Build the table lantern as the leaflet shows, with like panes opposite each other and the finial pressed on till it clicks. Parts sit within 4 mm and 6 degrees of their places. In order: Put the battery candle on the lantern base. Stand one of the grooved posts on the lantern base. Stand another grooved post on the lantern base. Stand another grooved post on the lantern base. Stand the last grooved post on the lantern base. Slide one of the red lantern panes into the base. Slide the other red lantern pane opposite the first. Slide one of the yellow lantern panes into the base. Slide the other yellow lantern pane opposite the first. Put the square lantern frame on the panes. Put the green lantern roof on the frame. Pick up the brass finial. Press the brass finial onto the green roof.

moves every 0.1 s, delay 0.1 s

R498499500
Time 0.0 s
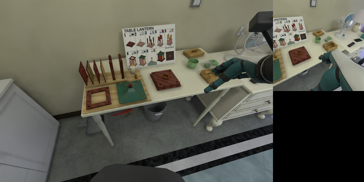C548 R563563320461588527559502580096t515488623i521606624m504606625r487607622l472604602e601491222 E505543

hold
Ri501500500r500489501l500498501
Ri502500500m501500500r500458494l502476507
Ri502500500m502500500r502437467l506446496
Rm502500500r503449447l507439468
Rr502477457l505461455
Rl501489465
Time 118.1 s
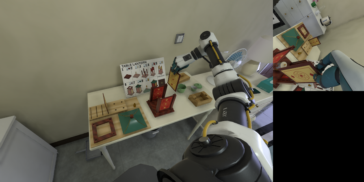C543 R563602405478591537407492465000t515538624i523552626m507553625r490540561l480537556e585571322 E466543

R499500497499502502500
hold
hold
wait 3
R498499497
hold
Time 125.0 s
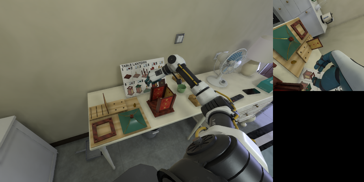C543 R522623400479590539406492467020t515529624i524564625m506564625r490540566l478539559e581590317 E466543

R440499492502500499500
R441501492502500499500
R441502492502499499500
R442503492502499499500
R442503492502500499500
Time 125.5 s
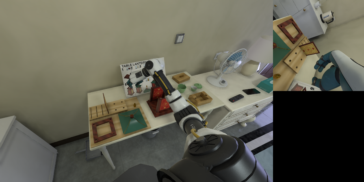C543 R492624397481589542406495467020t515529624i524564625m506564625r490540566l478539559e556606319 E466543

R442504491503500499500
R443506491
R443508491502500499500
R444509492502500499500
R444512492503500499500
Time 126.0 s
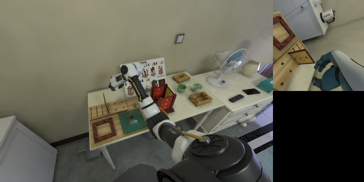C543 R463628393482588544406498466020t515529624i524564625m506564625r490540566l478539559e525614316 E466543

R447516492
R456523493502500499500
R468529494
R484533496
R495533498
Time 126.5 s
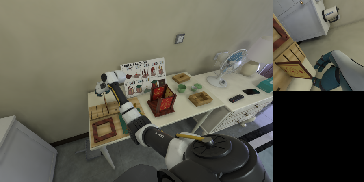C543 R441640390483587547406500466020t515529624i524564625m506564625r490540566l478539559e504612309 E466543

R500527499
R500520499
R500509498
R500503498
hold
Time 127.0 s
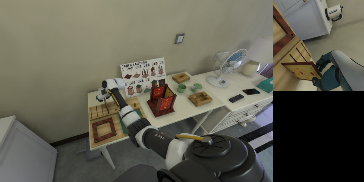C543 R441651390483587547406500466020t515529624i524564625m506564625r490540566l478539559e504614307 E466543

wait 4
R501498500
hold
hold
hold
R499497498t500504500i500496500m500495500
R499496498
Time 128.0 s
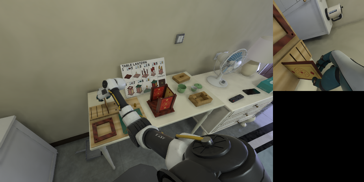C543 R441651391483587547406500466020t515529624i524564625m506564625r490540566l478539559e504614308 E466543

Rt500504500i500495500m500495500
Rt500504500i500495500m500495500
Rt500504500i500495500m500495500
Rt500504500i500495500m500495500
Rt500504500i500495500m500495500
